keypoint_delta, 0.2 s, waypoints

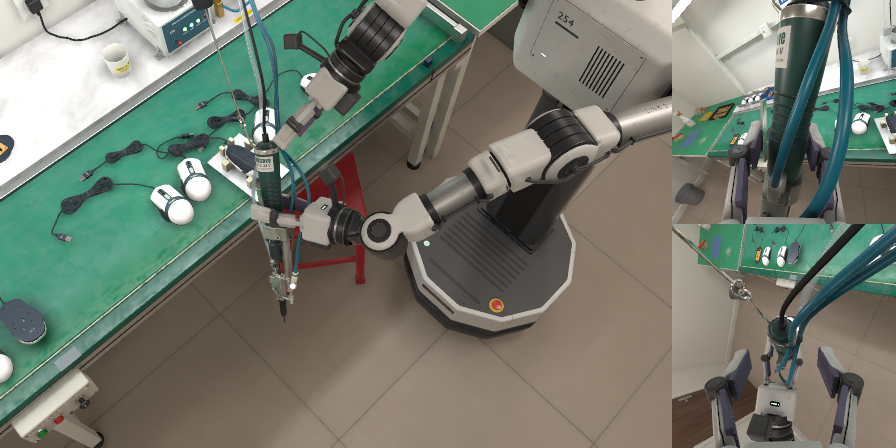R -39 934 623, -59 71 -37, 30 63 72, 72. L -79 1040 546, -90 24 37, 44 50 75, 44. Camera 1532, 3 90 44, 100 -4 0

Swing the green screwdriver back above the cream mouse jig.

R496507497502501497499500499 L502499496497497497501502504
